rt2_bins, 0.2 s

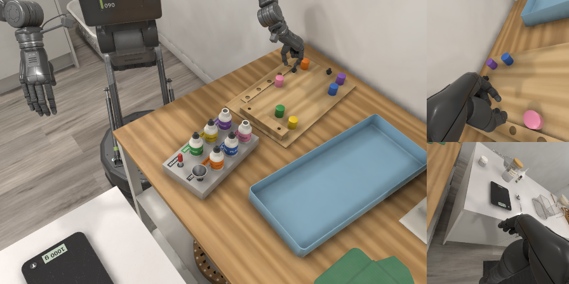R 517 -219 317, 0 0 -100, 100 0 0, 96, tips 15 -12 123, 21 106 124, 4 106 125, -13 107 122, -28 104 102. L 266 609 96, 0 0 -100, -31 -95 0, 10, tips 15 -29 124, 15 -65 125, 6 -44 74, -10 -40 66, -21 -39 59. Base. Camera 1396 43 1081, -62 14 -77, 22 98 0

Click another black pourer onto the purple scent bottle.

0 128 128 128 128 128 128 0 128 128 128 128 128 128 128 128 128 128 128 128 128 128 128 107 147 119 127 128 133 226 128 128 128 128 128 128 128 128 128 128 128 128 128 128 128 128 128 128
